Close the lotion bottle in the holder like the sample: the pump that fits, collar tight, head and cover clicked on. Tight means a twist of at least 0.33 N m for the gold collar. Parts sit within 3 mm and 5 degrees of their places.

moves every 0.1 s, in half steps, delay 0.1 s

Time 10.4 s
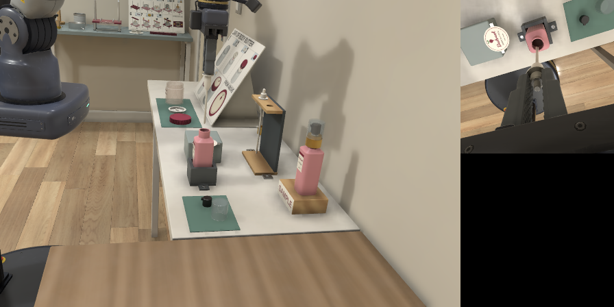C523 R493553479500600500521500402013e418464503

R499550497
R498572499
R500586500
R500588500
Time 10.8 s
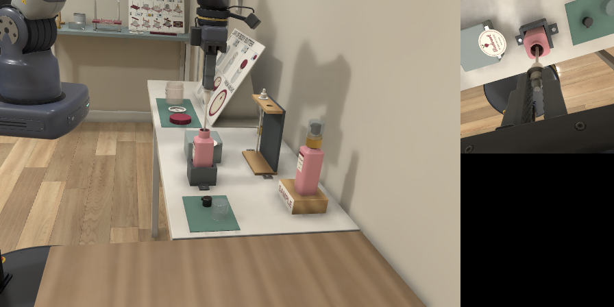C523 R493566478499600500521500402013e423467501

R497576501
R497558501
R497540501
R498530499
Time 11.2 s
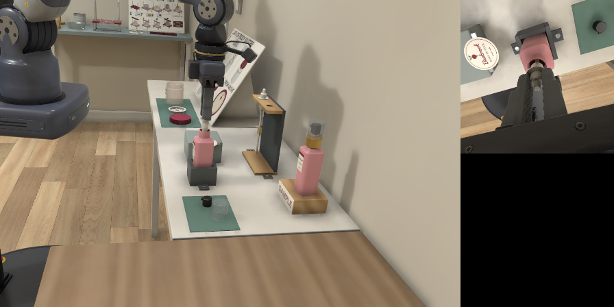C523 R493580478500600500521500402013e428471500

R500518500
R498512499
hold
hold
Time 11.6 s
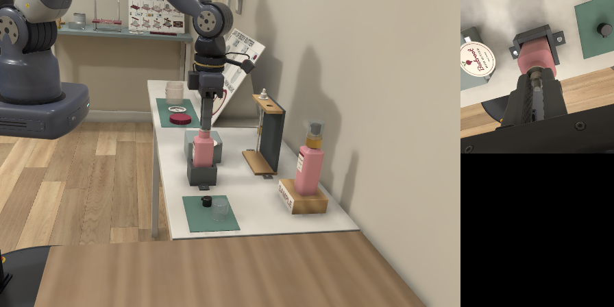C523 R493585478500600500521500402013e431473499

hold
R497500501500500500512
R499498502500500500532
R499486502
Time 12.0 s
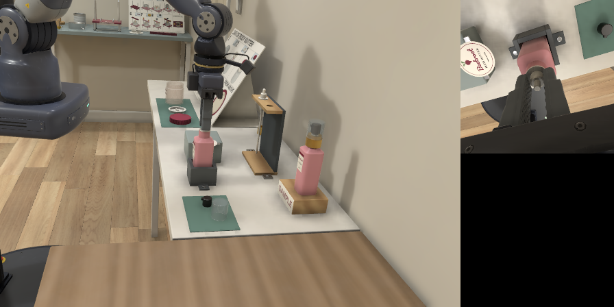C523 R493585478500600500521500402021e430473499

R500468500
R501438503
R503412511500498500500
R512400530
